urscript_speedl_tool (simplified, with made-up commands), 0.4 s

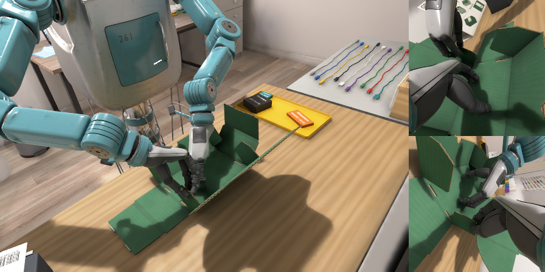R -74 461 416, 38 84 -39, 71 0 70, 0, tips 15 38 125, 22 51 125, 4 51 125. L -54 520 528, 0 100 -1, 2 1 100, 67, tips 14 -4 124, 21 -86 125, 4 -86 125. Base. Camera 537, -5 60 80, 100 8 0

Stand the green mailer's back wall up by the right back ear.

right: speedl(in_tool([0.062, 0.000, -0.018, 0.00, -0.05, 0.00]), a=5)
right: rq_move(255)
right: set_thumb([0.000, 0.000, 0.000])
right: set_index([0.000, 0.000, 0.000])
right: set_middle([0.000, 0.000, 0.000])
left: speedl(in_tool([0.000, 0.000, 0.000, 0.00, 0.00, 0.00]), a=5)
left: rq_move(77)
left: set_thumb([0.000, 0.000, 0.000])
left: set_index([0.000, 0.000, 0.000])
left: set_middle([0.000, 0.000, 0.000])
set_base([0.000, 0.000, 0.000])
